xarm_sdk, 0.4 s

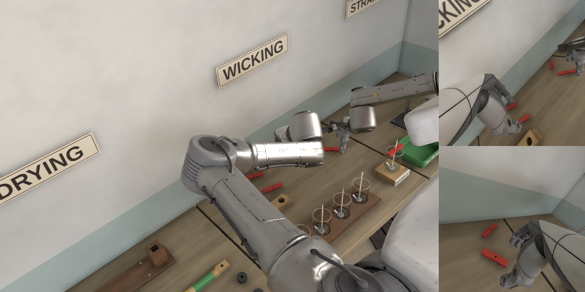R 648 -473 47, 19 10 -98, 62 -78 4, 69, tips 12 8 134, 25 93 135, 7 94 135, -11 94 131. L 619 -187 187, 4 -2 -100, -96 29 -5, 26, tips 14 -21 134, 16 -80 136, 7 -47 80, -11 -43 71. Base. Camera -53 475 1040, 66 -40 -64, -61 -78 -14
right.set_servo_cartesian([648.5, -472.9, 46.5, 177.9, -12.1, 39.0])
right.set_gripper_position(569)
right.move_thumb(11.6, 7.8, 133.8)
right.move_index(24.7, 93.4, 134.9)
right.move_middle(6.5, 93.6, 135.0)
right.move_ring(-11.0, 94.4, 131.2)
left.set_servo_cartesian([618.8, -186.7, 187.0, -177.2, -0.3, -106.6])
left.set_gripper_position(217)
left.move_thumb(13.7, -21.1, 134.5)
left.move_index(16.4, -80.4, 136.0)
left.move_middle(7.0, -47.1, 80.4)
left.move_ring(-10.8, -43.3, 71.3)
base.move(0.0, 0.0, 0.0)

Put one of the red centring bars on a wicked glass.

right.set_servo_cartesian([648.4, -472.9, 45.9, 177.9, -12.1, 39.0])
right.move_thumb(11.6, 7.7, 133.8)
right.move_index(25.2, 93.5, 135.4)
right.move_middle(6.5, 92.9, 135.5)
right.move_ring(-11.0, 94.6, 131.2)
left.set_servo_cartesian([685.1, -138.0, 142.8, -177.9, -0.1, -107.1])
left.set_gripper_position(216)
left.move_thumb(13.2, -21.3, 134.4)
left.move_index(16.4, -80.5, 136.0)
left.move_middle(7.0, -47.1, 80.0)
left.move_ring(-10.8, -43.3, 71.4)
base.move(-0.1, 0.1, 0.0)
